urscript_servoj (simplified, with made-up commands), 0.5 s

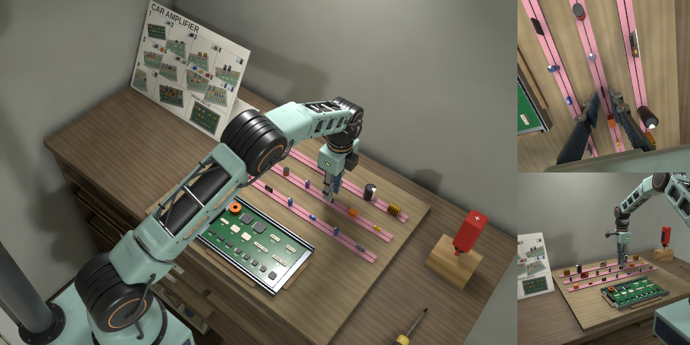R joints 14 56 13 68 -13 58 -89, 650 -79 71, -1 -1 -100, 100 -1 -1, 23. Torso joints 381. Base. Camera -132 -469 1170, 49 41 -77, 63 -77 0
servoj([0.2435, 0.9727, 0.2186, 1.1865, -0.2215, 1.0101, -1.5598])
rq_move(212)
set_torso([0.381])
set_base([0.000, 0.000, 0.0000])

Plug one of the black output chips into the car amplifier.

servoj([0.2449, 0.9961, 0.2183, 1.1982, -0.2230, 0.9685, -1.5581])
